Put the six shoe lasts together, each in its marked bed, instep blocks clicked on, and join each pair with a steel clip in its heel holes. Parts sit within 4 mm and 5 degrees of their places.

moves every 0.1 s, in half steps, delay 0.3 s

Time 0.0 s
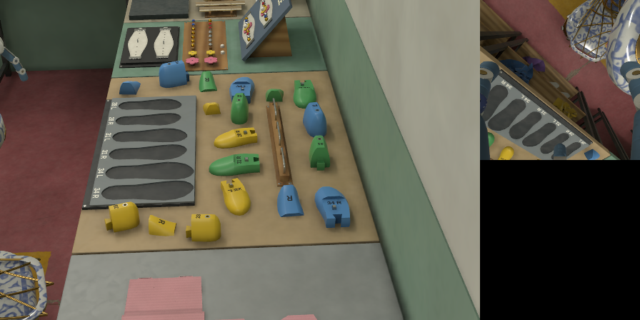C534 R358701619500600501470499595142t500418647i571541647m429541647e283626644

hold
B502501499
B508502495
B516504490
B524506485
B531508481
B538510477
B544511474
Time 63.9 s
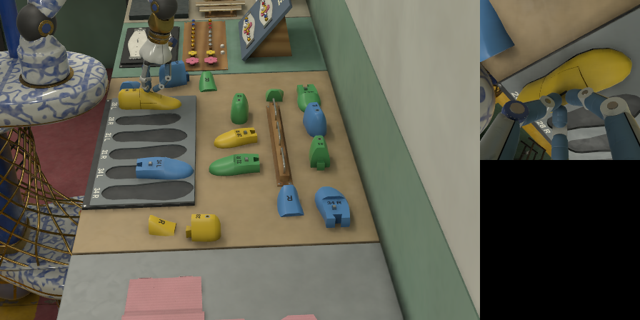C534 R436751714476597500551512415006t500494647i513508647m490506647e403644761

R501514498i495498500m505497499
R500524500i495497499
R499532502t500503498i498499498m504498498
R496538501t500519488i477487483m523486482
R496540501t500533474i462478460m539477459
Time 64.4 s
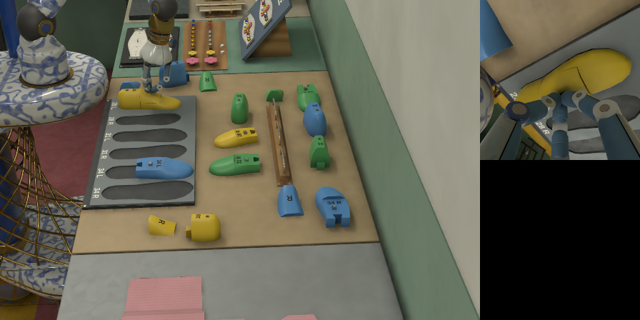C534 R436752714476597500551512415000t500494647i509505648m494504648e404644761

Rt500540462i456474440m544473439
R503500499500500500500i458475442m544473440
Rt500538464m543472441
hold
hold
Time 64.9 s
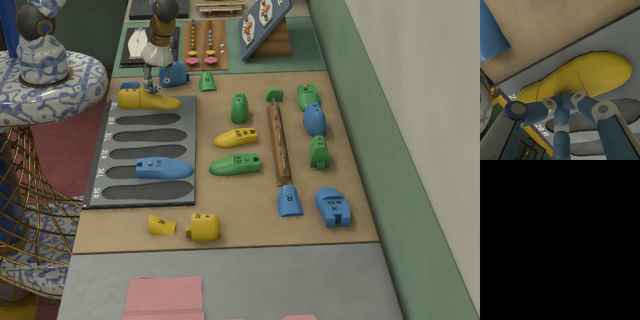C534 R436753714476597500551513415000t500497644i506504646m496505645e405646761

hold
R501480504503494499500t500535468i460476448m541473446
R501460511506484495500t500514487i477486476m524483475
R506454527509468490500t500482500i509505497m493502497
R509464545511450485500t500461502i533519502m465519502
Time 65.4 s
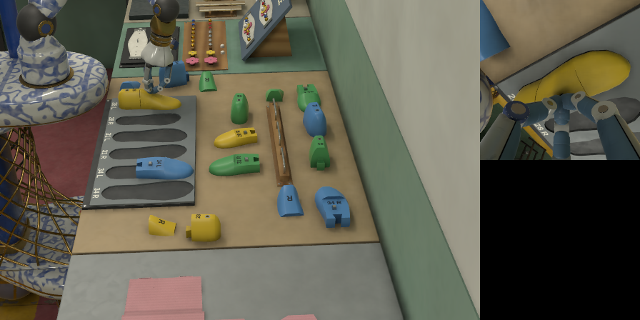C534 R437753714476597500552513415000t500497644i506504645m496505645e405645761

R513476559512438481500t500463503i533521503
R514486563513430479500t500473501i526516503e440460472
R513492565512426476500t500489500e445466468
R513496565510424476500t500496500i504502500
R512498567506424475500t500499500i501500500m499500499
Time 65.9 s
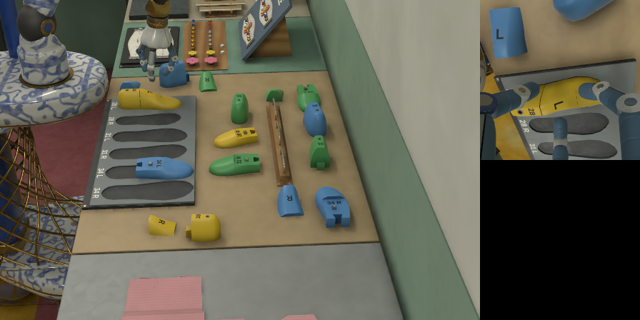C534 R439744724488599501582510444060t500461646i533519647m468519647e391635756

R514500567503426476500t500501500
R514504567501432477500
R512508562498442479500i499499500m500499500
R510514554499458485500
R506518540499474491500
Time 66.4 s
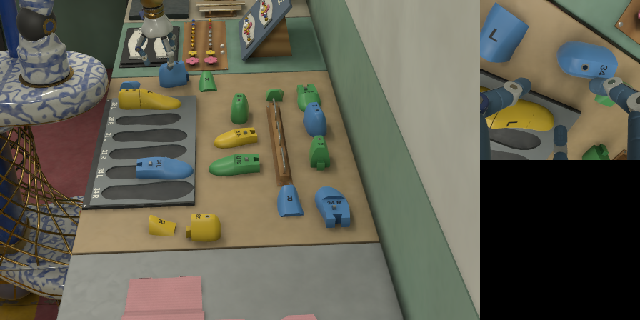C534 R443744741508600505599491508074t500455646i539523647m462523646e379628748

R505514523499488496500
hold
hold
hold
R499520497
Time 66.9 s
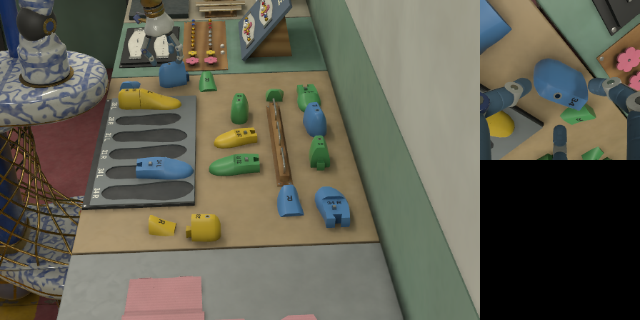C534 R446747752517598507592482535073t500455646i538522647m462522646e378628749

R496542492502500501500
R498556493
R497558495e546522521
R498552499
R498540499
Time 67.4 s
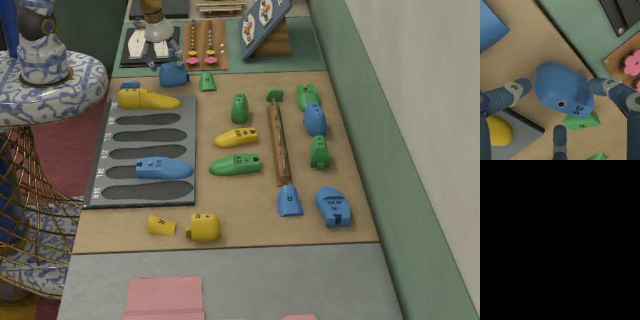C534 R445753751517598508592482535073t500455646i538522647m462522646e381629750

R498522499
R498508499
R500500500
Rt500502500i498499500m502499500
Rt500505500i496497500m504498500
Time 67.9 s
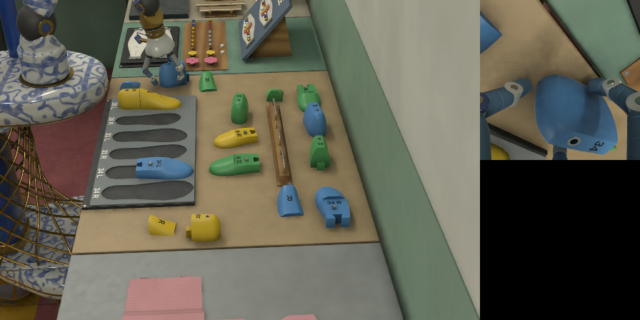C534 R445763751517598508592482535073t500455646i538522647m462522646e391634753

Ri496497500m504498500
Rt500505500i496497500m504498500
Rt500504500i495498500m504498500
Rt500505500i495498500m504497500
Rt500504500i499500500m499500500
Rt500502500i496498499m504498499
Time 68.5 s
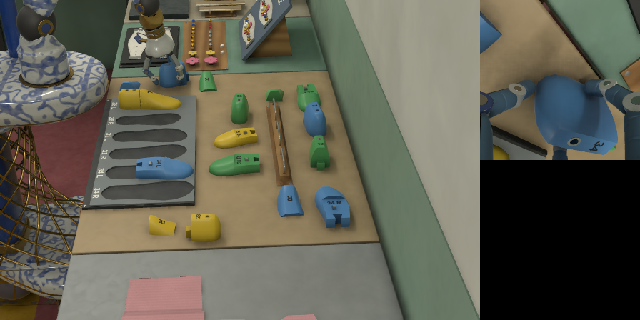C534 R445763751517598508592481535064t500460646i535520647m465520647e391634753

Rt500507498i488493496m512494497
Rt500512496i482489493m519490494
Rt500513496i481489493m520490493
Rm519490494
Ri481491494
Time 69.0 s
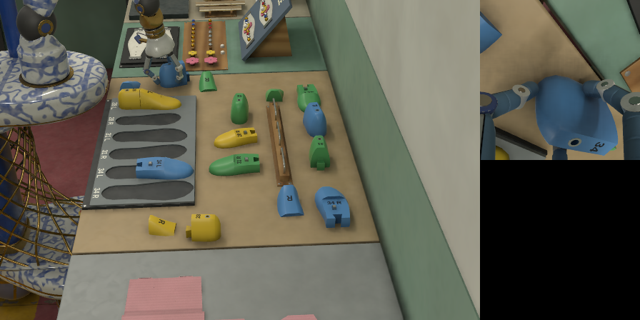C534 R445763751517598508592481535058t500464646i532518646m467519646e391634753

Rm518491494
hold
R500496500
R500478500
R499456496500502500500
R497428478500504500500
R494410454500506500500i480492494
R486422418500508500500
R480446391500508500500
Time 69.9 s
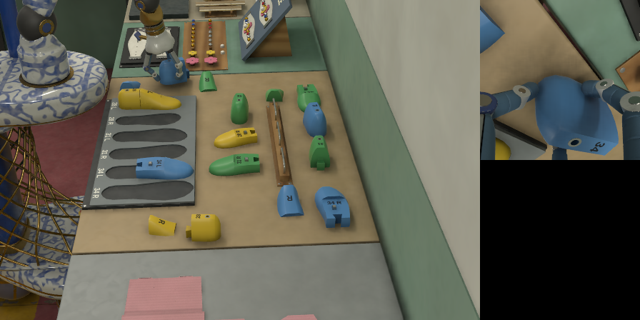C534 R445759751517598508592482535057t500465646i532517646m468518646e387632752

R479474374500510500500
R477490369498510499500
R477498367497510501500
R475500366497512501500m519492494
R476502364497512501500e539508498
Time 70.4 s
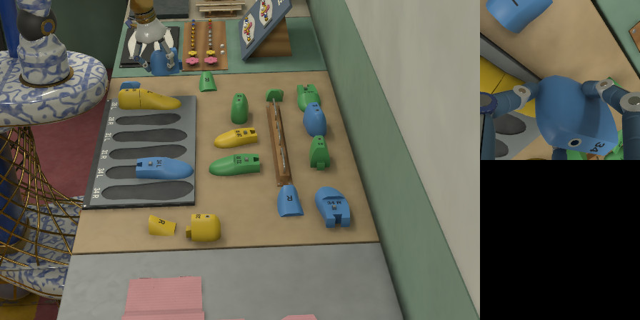C534 R441743729517598508594481529056t500465646i532518646m468518646e373625737

R477502369497512501500e551514497
R477502369497512501500e561518488
R475500368497512501500e565520474
R475500368497512501500e567524462
R476500371498510499500e564530451
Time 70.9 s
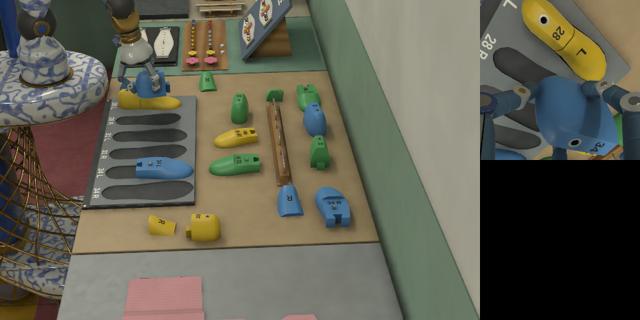C534 R435743696518598506596481519056t500465646i532518646m468518646e380627733

R474502370500510500500
R475502373500510500500
R475502373498510499500
R475506373498508499500i480493494m520493494e542548421
R477518381498508499500
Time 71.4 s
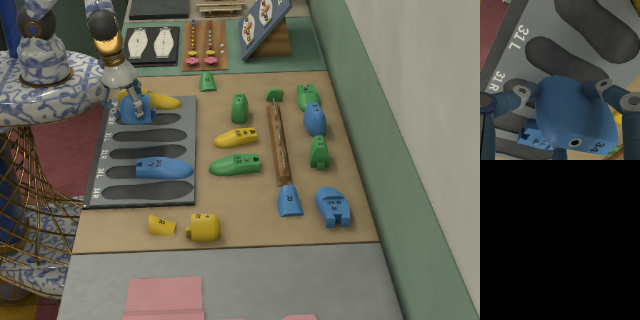C534 R428743662518598504598482510056t500465646i532518646m468518646e397634721

R482530400498506499500
R488536433
R494536467
R499522489
R499506497
